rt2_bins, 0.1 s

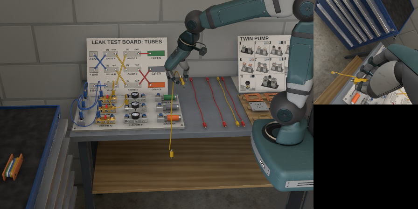R 388 -207 1148, -34 -21 -92, 94 -2 -34, 6, tips 15 36 124, 24 55 125, 6 57 125. Base. Camera 560 1037 1797, -5 -85 -52, -100 6 0

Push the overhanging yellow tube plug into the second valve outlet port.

0 128 128 128 128 128 128 255 128 128 128 128 128 128 128 128 128 146 128 128
